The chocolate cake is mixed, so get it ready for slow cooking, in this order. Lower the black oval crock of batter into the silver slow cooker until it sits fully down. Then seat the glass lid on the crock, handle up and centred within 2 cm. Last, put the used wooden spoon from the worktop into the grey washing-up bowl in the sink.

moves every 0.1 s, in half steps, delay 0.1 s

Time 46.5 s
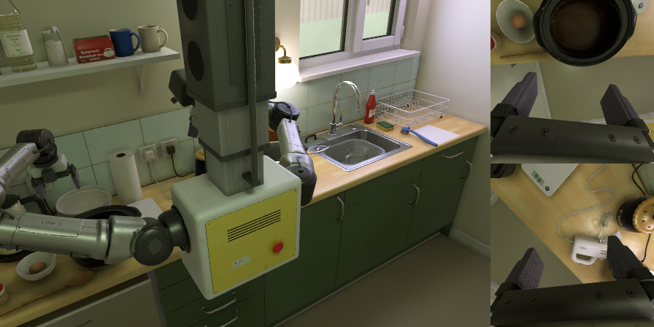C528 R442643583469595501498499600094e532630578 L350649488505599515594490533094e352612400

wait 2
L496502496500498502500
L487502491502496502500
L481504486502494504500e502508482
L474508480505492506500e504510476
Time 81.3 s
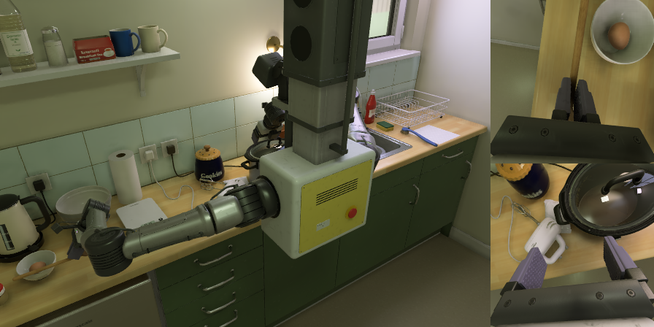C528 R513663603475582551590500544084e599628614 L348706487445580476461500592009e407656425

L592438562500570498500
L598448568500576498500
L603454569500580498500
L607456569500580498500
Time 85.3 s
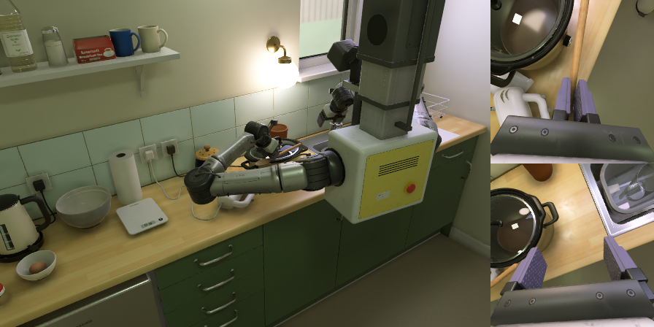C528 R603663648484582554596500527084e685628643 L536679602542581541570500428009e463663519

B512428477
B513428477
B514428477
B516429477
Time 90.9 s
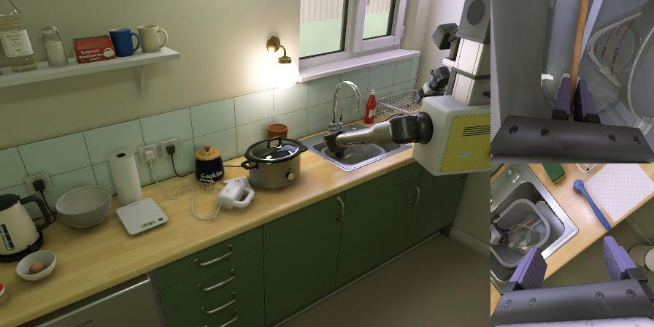C528 R728663706498582557600500503084e811628680 L631757732527596505556489418009e602691652

L498500500500500500519
hold
hold
hold
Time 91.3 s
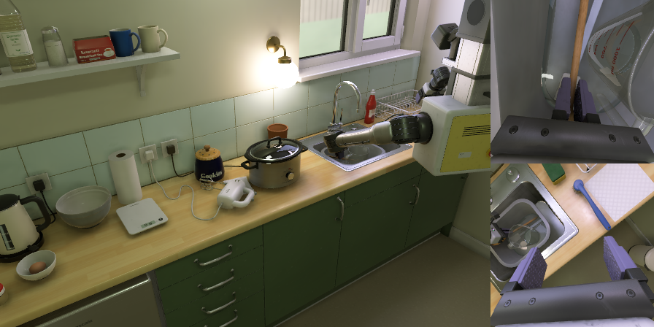C528 R729663706498582557600500503084e811628680 L631757732527596505556489418009e603691652

hold
hold
hold
hold
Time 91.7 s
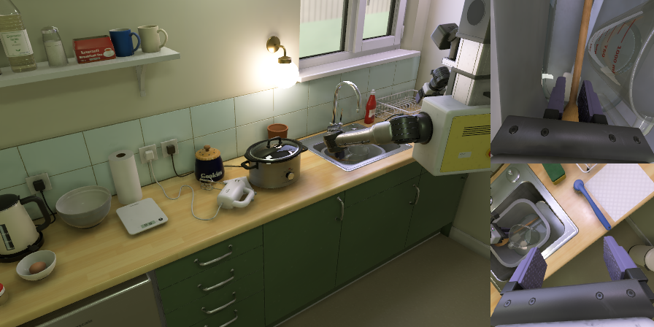C528 R728663706498582557600500503084e811628680 L631757732527596505556489418028e602691652

L502498500
L500486498
L498470498
L494442497
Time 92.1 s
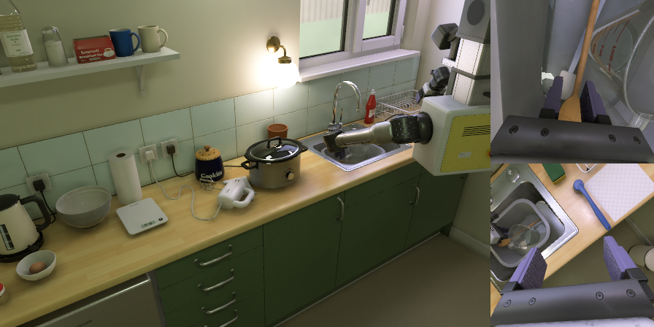C528 R728663706498582557600500503084e811628680 L631752732527596505556489418028e601690652

L491418491
L482408478
L477408462
L473414446500498498500
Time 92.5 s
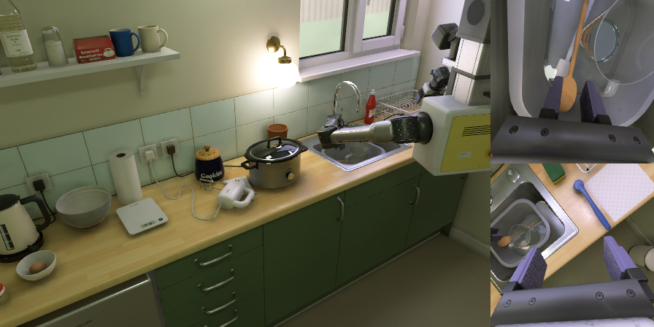C528 R728663706498582557600500503084e811628680 L627735727527596506556489418028e590682647

L476420436502496498500
L490426429508488495500
L506432427511480493500
L522444430515474493500
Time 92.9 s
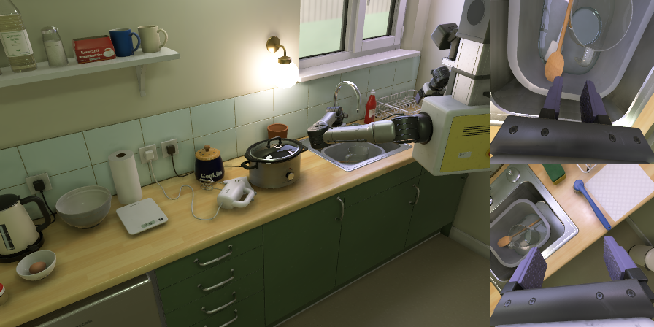C528 R728663706498582557600500503084e811628680 L625717710529595516564493424028e576676633

L531456437517472490540
L535460439519470490540e465480441
L535462441519470490540
L535462443519472490540
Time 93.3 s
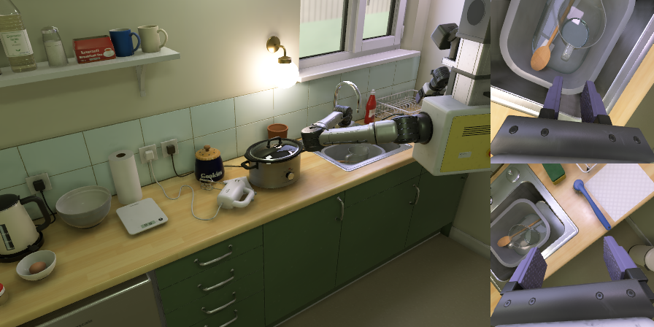C528 R728663706498582557600500503084e811628680 L633708697529589536580499440042e568672619

L533464447517474490537
L525472460513478493500
L516482473508484495500
L509490487
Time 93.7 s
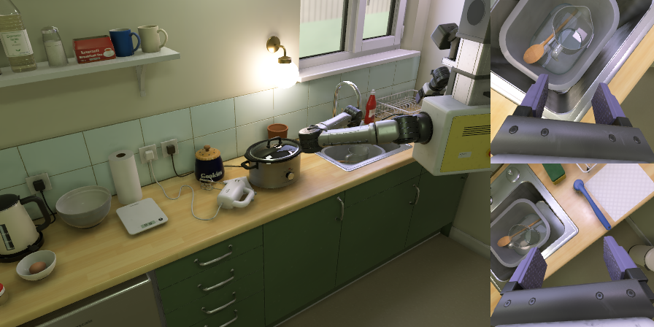C528 R728663706498582557600500503084e811628680 L638703689526584548588500452075e565670613

hold
L500500500
hold
hold
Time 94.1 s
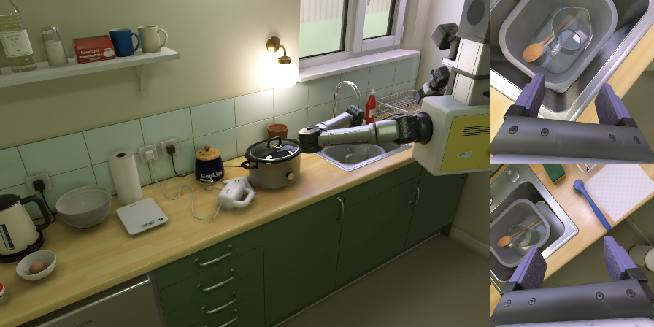C528 R728663706498582557600500503084e811628680 L638702689527584547587500452075e565670613

hold
hold
hold
L498502500
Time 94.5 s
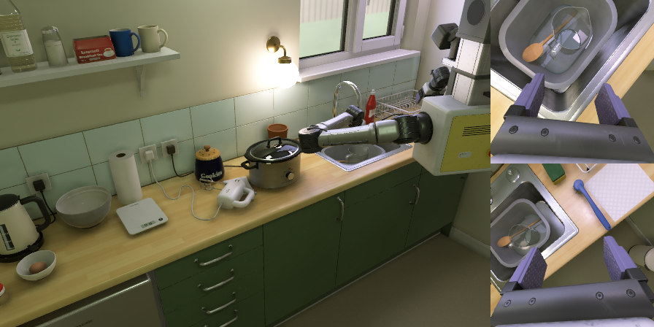C528 R728663706498582557600500503084e811628680 L638702689527584547587500451075e565670613

hold
hold
hold
hold
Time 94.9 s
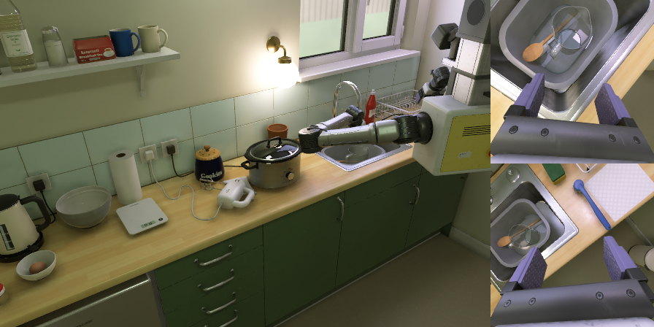C528 R728663706498582557600500503084e811628680 L638703689527584547587500452075e565670612

hold
hold
hold
hold
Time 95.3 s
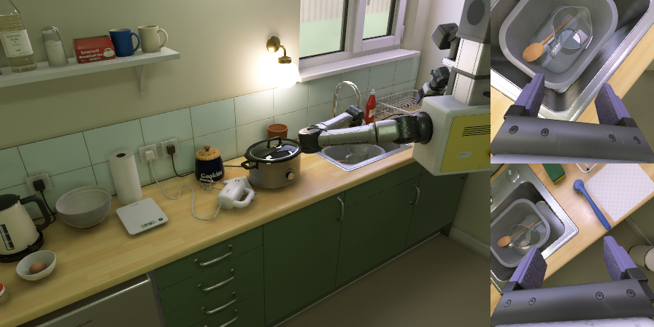C528 R728663706498582557600500503084e811628680 L638703689527584547587500451075e565670612

hold
hold
hold
hold
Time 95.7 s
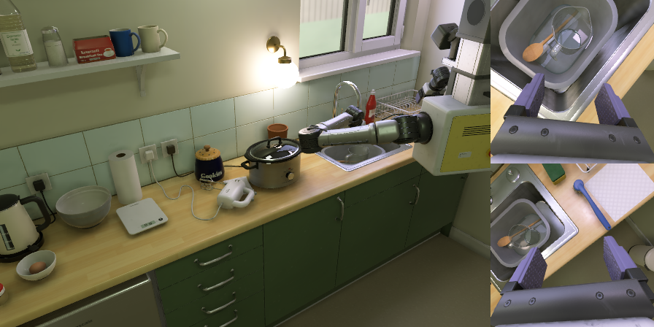C528 R728663706498582557600500503084e811628680 L638703689527584547587500451075e565670612

hold
hold
hold
hold
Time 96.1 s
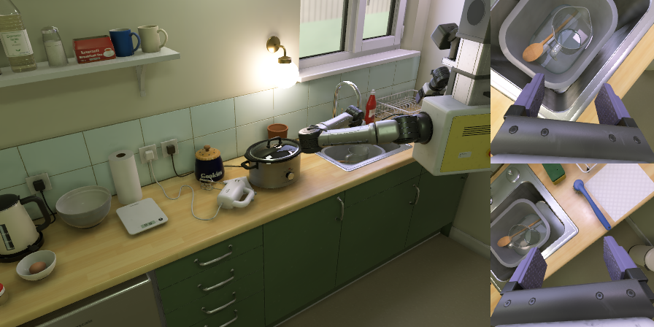C528 R728663706498582557600500503084e811628680 L638703689527584547587500451075e565670612

done
